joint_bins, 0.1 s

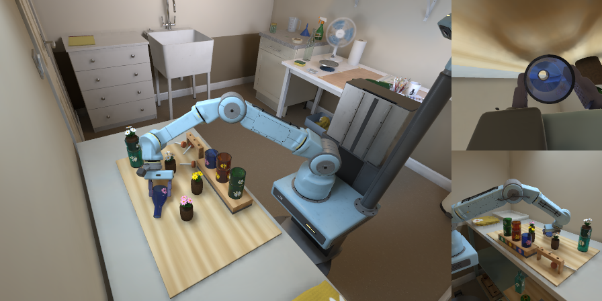R joints 41 61 18 65 7 73 51, 671 -246 46, 30 57 -76, -89 46 0, 57. Torso joints 442. Base. Camera 790 405 762, -44 -65 -62, -85 52 6

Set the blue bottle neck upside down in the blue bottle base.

124 120 123 128 122 133 132 187 128 128 128 128
